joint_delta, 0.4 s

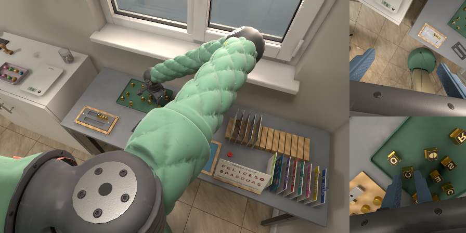R joints 79 30 -125 90 77 -50 -64, 726 -150 812, 0 0 -100, 74 68 0, 23. L joints 114 69 -100 112 102 -98 43, 678 425 1416, 0 0 -100, 0 -100 0, 110. Torso joints 914. Base. Camera 46 -337 1783, 51 7 -85, 7 -100 -4

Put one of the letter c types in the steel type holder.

R487488491479498516501500 L500500500501500500500500 B500500500
